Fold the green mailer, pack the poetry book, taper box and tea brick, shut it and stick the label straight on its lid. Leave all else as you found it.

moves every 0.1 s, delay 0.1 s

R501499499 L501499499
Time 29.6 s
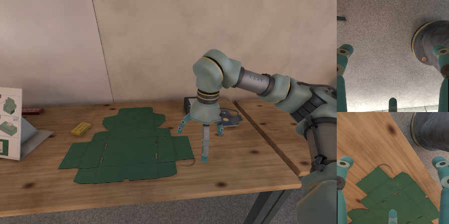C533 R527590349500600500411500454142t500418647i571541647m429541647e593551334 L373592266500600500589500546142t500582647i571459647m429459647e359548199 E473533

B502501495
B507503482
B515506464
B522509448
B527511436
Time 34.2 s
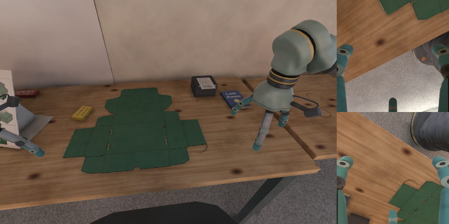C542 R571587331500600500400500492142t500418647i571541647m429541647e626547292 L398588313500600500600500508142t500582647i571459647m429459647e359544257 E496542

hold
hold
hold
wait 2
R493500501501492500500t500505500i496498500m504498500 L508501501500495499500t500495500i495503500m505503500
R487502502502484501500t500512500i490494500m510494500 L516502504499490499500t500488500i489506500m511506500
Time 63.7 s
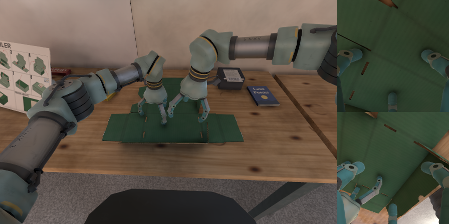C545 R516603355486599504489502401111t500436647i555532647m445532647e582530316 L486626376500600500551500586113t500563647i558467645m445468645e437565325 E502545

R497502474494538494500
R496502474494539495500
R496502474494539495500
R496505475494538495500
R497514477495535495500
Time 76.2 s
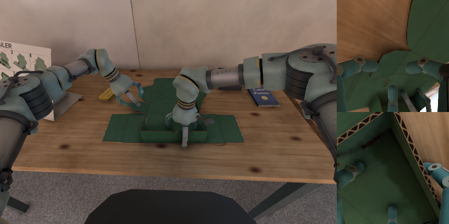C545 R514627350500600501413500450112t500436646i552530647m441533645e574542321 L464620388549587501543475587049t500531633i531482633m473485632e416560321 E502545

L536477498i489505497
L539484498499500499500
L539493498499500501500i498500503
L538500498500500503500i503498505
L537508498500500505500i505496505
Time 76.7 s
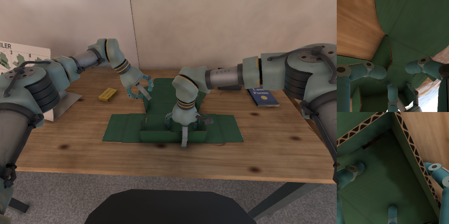C545 R514627350500600501413500450111t500437646i552530647m441534645e573542321 L477611388549587500543475587039t500532633i517490628m473485632e421555323 E502545

L536513499500500507500i507496504
L533517500500500509500i506496503
L530520500500500510500i505497502
L524523500500500510500i504498501
L519523500500499509500i503499500
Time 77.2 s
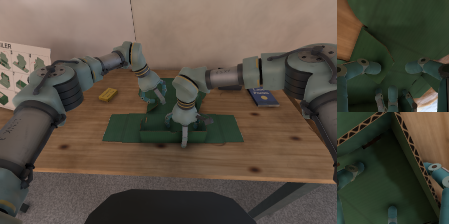C545 R514627350500600501413500450111t500437646i552530647m440534645e572542321 L491618388538592500546481587046t500532633i526484634m473485632e435556326 E502545

L514523500500499508500i503499500
L511518500500500507500
L504499499500500506500i501500500
L495477499500500504500
L486461500500500505500i499501500
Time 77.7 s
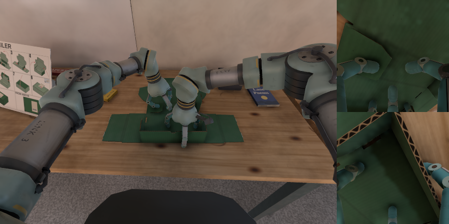C545 R514627350500600501413500450111t500437646i552530647m441534645e572542321 L496624388527596500548486587048t500531633i529483633m473485632e447558326 E502545

L479459501500500508500
L472466502500500512500
L466474503500500515500
L462481504500500516500i499501500
L463484504500500516500
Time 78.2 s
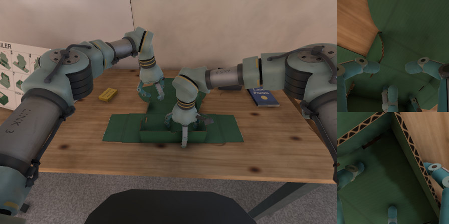C545 R514627350500600501413500450111t500437646i552530647m440533645e572542321 L484610389513599500549493587047t500531633i528484633m473485632e445547326 E502545

L474489502500500512500
hold
hold
hold
hold
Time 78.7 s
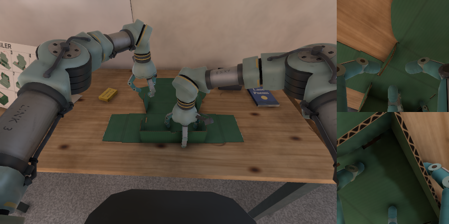C545 R514627350500600501413500450111t500437646i552530647m440533645e572542321 L476606389500600500550500587046t500531633i527485633m473485632e446542326 E502545

hold
hold
L500501500
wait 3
L498509499
L496517498499501500500
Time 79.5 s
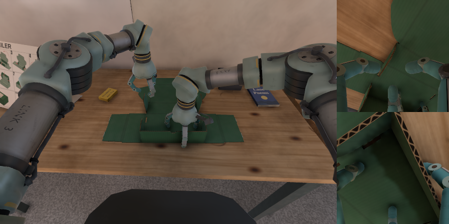C545 R514627350500600501413500450111t500437646i552530647m440533645e572542321 L476607390500600500550500587046t500531633i527485633m473485632e446542326 E502545

L495524498
L497524499
L499523500
L500522500
L500515500
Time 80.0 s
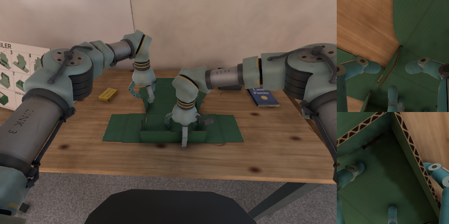C545 R514627350500600501413500450111t500437646i552530647m441533645e572542321 L474615389500600499550501586046t500531633i527485633m473485632e445547326 E502545

hold
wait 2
L500500499
hold
Lt500496500i496502500m504502501
hold
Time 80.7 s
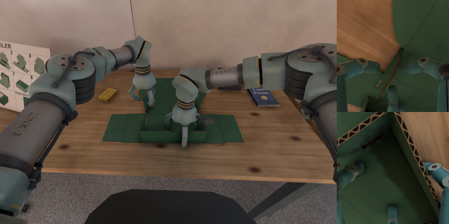C545 R514627350500600501413500450111t500437646i552530647m440533645e572542321 L474619389500600500550500586046t500531633i527485633m473485632e445550326 E502545

Li495503499m504502500
Lt500494500i495503500m505503500
Li495503500m505503500
Li495502500
Lt500497500i495503500m505503500
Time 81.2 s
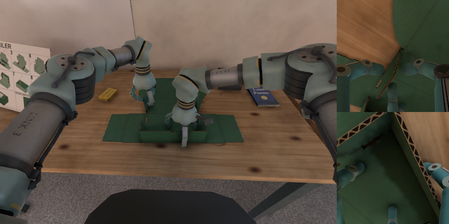C545 R514627350500600501413500450111t500437646i552530647m440533645e572542321 L474619389500600499550500586031t500524633i521488633m480488633e445550326 E502545

Lt500497500i495503500m505503500
Lt500496500i495503500m505503500
Lt500496500i495503500m505503500
Lt500496500i495503500m505503500
Lt500495500i495503500m505503500
